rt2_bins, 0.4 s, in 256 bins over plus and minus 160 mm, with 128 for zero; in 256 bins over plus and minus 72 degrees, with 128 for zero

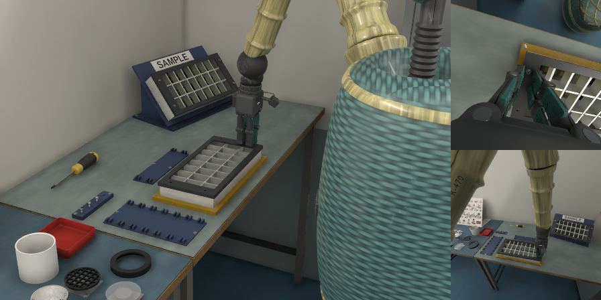R 435 -619 71, 3 0 -100, 27 96 0, 18. Base. Camera 185 1008 790, 17 -89 -42, -98 -20 2

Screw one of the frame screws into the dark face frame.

0 127 126 127 128 128 113 255 128 128 128
